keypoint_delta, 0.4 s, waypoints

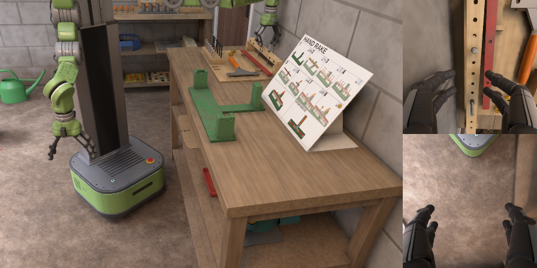R -445 714 961, 0 100 0, 100 0 9, 126, tips 18 -74 147, 18 74 147, -18 74 147, -18 -74 147. L 356 480 1657, 2 100 1, -98 2 -20, 54, tips 18 35 147, 18 -35 147, -18 -34 146, -18 35 147. Base. Camera 1399, 2 54 84, 100 -4 0

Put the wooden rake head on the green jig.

R501500500499500500499501500 L500514504497498497488503496t500498500i500501500m500499500r500498500 B500500500
